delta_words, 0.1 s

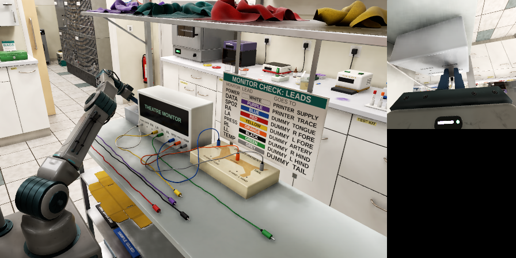R -285 488 1455, 63 68 37, -50 0 86, 12. Base. Camera 1437, 0 40 92, 100 -1 0

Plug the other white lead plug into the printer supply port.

R left 1 up 1 near 1 open 15 B500500500
